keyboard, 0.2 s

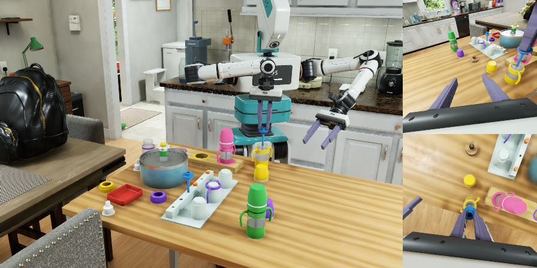R 268 519 1563, 0 100 0, -95 0 30, 22. L 464 560 1467, -64 53 -56, -66 0 75, 75. Base. Camera 715, 0 33 94, 100 0 0

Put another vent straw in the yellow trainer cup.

R> f30 x10
